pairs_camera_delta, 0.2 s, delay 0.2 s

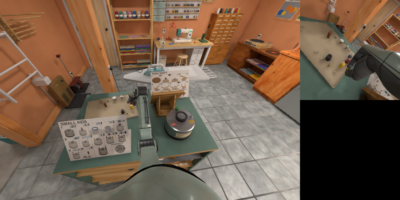R -144 28 907, -3 67 74, -54 -64 55, 0, tips 19 43 149, 22 69 150, 8 53 78, -13 51 69. Base. Head 21 45. Camera 817, 0 -71 -71

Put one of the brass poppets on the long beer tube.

position x=+62 y=+2 z=-72 rotation rx=-0.7 ry=+2.5 rz=+2.6 grip=+1 thumb thumb_x=+1 thumb_y=+7 thumb_z=-2 index index_x=+1 index_y=-6 index_z=-2 middle middle_x=+0 middle_y=+0 middle_z=+1 ring ring_x=+0 ring_y=+0 ring_z=+0 | base forward=+0 left=+0 turn_left=+0.0
